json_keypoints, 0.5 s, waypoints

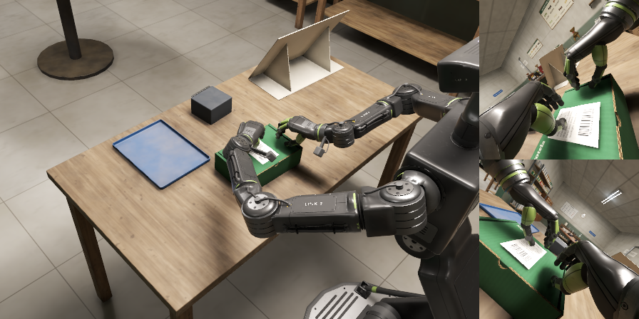R 544 -37 898, 53 7 -84, 83 14 54, 21, tips 15 30 124, 21 66 125, 4 66 125, -13 66 122, -27 68 109. L 597 39 901, 21 -47 -86, -34 79 -51, 24, tips 11 -28 124, 21 -67 126, 4 -67 125, -13 -67 122, -28 -69 109. Base. Camera -120 967 1921, 47 -55 -69, -73 -68 5
{"right": {"points": [480.2, -45.1, 999.0, 526.9, -39.5, 886.8, 561.0, -33.9, 908.7], "thumb": [14.8, 29.9, 124.0], "index": [21.5, 65.9, 125.4], "middle": [3.7, 65.7, 125.4], "ring": [-12.6, 66.3, 121.7], "little": [-27.2, 68.1, 109.0]}, "left": {"points": [571.2, 94.9, 1004.0, 589.1, 56.5, 889.6, 604.0, 21.4, 912.3], "thumb": [10.5, -27.8, 124.0], "index": [21.3, -67.0, 125.5], "middle": [3.9, -67.2, 125.3], "ring": [-12.7, -67.1, 121.5], "little": [-27.8, -69.3, 109.2]}, "base": [0.0, 0.0, 0.000]}

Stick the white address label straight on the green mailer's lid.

{"right": {"points": [481.0, -44.7, 996.2, 525.5, -39.9, 882.5, 563.6, -33.7, 906.8], "thumb": [14.8, 24.9, 125.2], "index": [21.4, 66.0, 125.7], "middle": [3.7, 65.8, 125.4], "ring": [-12.9, 66.5, 121.7]}, "left": {"points": [528.6, 97.9, 998.2, 544.2, 62.6, 881.6, 561.4, 21.0, 908.3], "thumb": [17.0, -18.4, 126.0], "index": [21.3, -67.9, 125.6], "middle": [3.9, -67.1, 125.3], "little": [-27.8, -69.7, 109.2]}, "base": [0.1, -0.5, 0.001]}
